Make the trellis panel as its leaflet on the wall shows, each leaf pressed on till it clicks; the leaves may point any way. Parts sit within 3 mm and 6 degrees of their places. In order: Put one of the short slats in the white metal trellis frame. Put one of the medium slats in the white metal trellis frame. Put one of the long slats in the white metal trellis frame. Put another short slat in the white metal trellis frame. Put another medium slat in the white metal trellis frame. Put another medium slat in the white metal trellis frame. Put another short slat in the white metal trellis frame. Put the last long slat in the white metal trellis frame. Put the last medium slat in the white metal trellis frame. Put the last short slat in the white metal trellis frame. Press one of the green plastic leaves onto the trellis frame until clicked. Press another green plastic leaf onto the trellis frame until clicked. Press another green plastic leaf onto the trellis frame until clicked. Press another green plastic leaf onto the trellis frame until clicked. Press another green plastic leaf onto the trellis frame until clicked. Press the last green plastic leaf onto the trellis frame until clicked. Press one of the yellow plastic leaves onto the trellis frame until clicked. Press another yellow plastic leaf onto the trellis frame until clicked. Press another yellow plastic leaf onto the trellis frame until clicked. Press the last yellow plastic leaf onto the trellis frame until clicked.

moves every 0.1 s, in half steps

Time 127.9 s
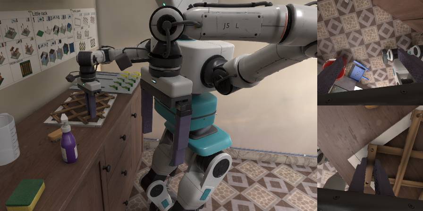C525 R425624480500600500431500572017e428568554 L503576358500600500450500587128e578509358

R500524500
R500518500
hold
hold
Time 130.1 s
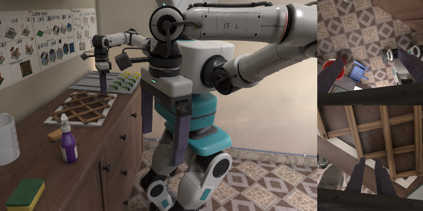C525 R431612526500600500462500593023e464546594 L503576358500600500450500587128e578509358

R513500611500532500500e624452540
R512502611500532500500e617460525
R512504611502530499500e609466516
R512506611502530499500e595472505
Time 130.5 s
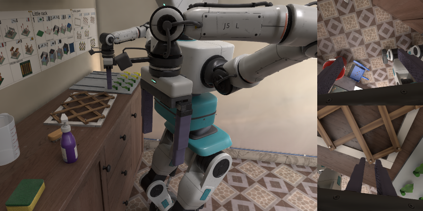C525 R434613551500600499485501599023e490537600 L503576358500600500450500587128e578509358

R512508611502528499500e586476500
R512510611502526499500e573486497
R512512607503524501500
R510512599503520501500
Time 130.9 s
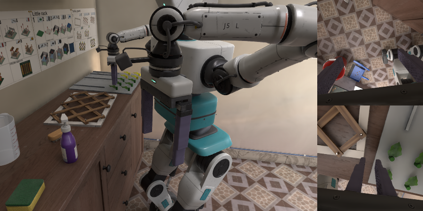C525 R437615574500600500505500600023e506534599 L503576358500600500450500587128e578509358

R508508575502514499500
R505506550500508500500
R501504526501504502500
R501502511
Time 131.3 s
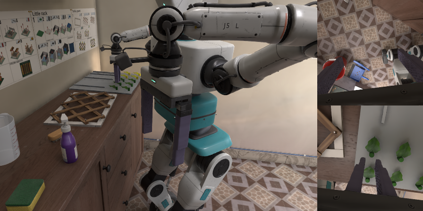C525 R438616586500600499513501599023e511533598 L503576358500600500450500587128e578509358

R499500503502500499500
R500498500
hold
hold
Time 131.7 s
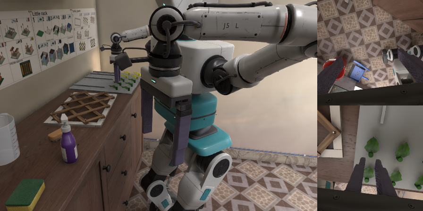C525 R438616587500600500513500599023e511533598 L503576358500600500450500587128e578509358

R500514500
R500526500
R498534501e491512504
R500538500500502500500e491514504
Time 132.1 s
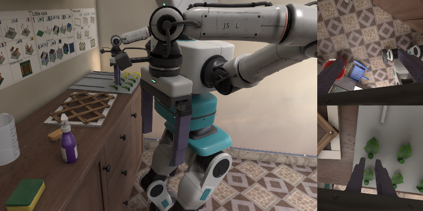C525 R438621587500600500513500599023e509534599 L503576358500600500450500587128e578509358

R500536500
R500528500
R500522500
R500518500
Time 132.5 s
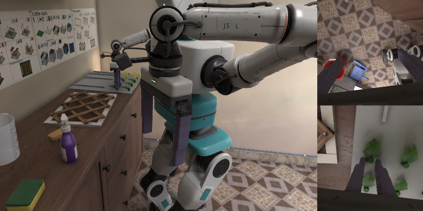C525 R438627587500600500514500599023e508535599 L503576358500600500450500587128e578509358

R500510500
hold
hold
R500500500500500500477
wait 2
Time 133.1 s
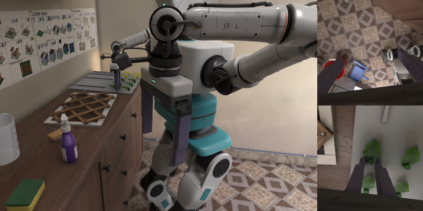C525 R438629587500600500514500599023e507535599 L503576358500600500450500587128e578509358

hold
hold
hold
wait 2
R500482500
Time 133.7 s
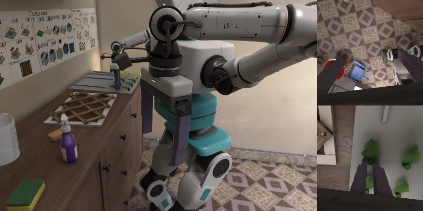C525 R438629587500600500514500599013e507535599 L503576358500600500450500587128e578509358

R499462498
R500440487
R502428471500498500500e509492496
R501442440e500496500
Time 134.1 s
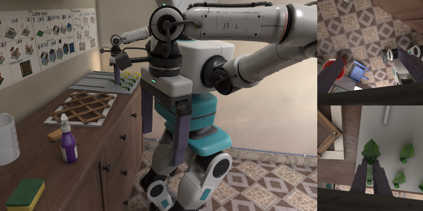C525 R438619585500600500513500599013e510533599 L503576358500600500450500587128e578509358

R499466412500498500500e477498502
R501484396499496498500e460500505
R500490394e448506506
R500494394497498499500e436512505
